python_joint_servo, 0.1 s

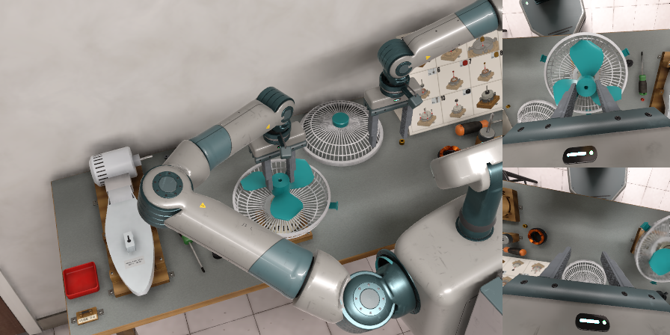R joints 127 33 -113 121 -63 74 -90, 477 -132 227, 0 0 -100, 20 98 0, 75. L joints 115 38 -103 116 -72 84 -112, 520 165 204, 0 0 -100, 12 99 0, 47. Torso joints 629. Base. Camera -420 647 1502, 60 -26 -76, -48 -87 -8
right.servo_j([2.224, 0.578, -1.970, 2.113, -1.104, 1.300, -1.576])
right.gripper.move(0.075)
left.servo_j([2.007, 0.668, -1.798, 2.027, -1.248, 1.472, -1.960])
left.gripper.move(0.047)
torso.move(0.629)
base.move(0.000, 0.000, 0.000)

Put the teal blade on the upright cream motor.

right.servo_j([2.224, 0.578, -1.969, 2.113, -1.103, 1.301, -1.576])
left.servo_j([1.976, 0.668, -1.827, 2.047, -1.293, 1.432, -1.945])
left.gripper.move(0.037)
